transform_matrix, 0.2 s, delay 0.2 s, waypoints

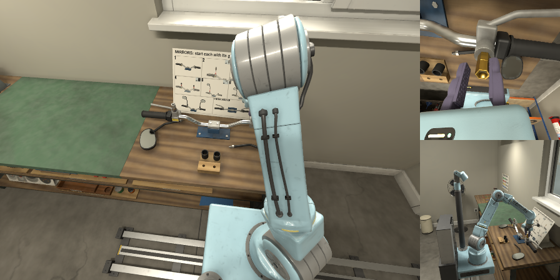R 531 52 153, 1 1 -100, 35 -94 -1, 30. Base. Camera 12 193 647, 58 7 -81, 12 -99 0
matrix: 0.936 0.353 0.007 0.531 0.352 -0.936 0.009 0.052 0.010 -0.006 -1.000 0.153; gripper: 0.030
base: 0.000 0.000 0.000

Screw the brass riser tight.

matrix: 0.932 0.361 0.006 0.531 0.361 -0.932 0.011 0.051 0.009 -0.008 -1.000 0.169
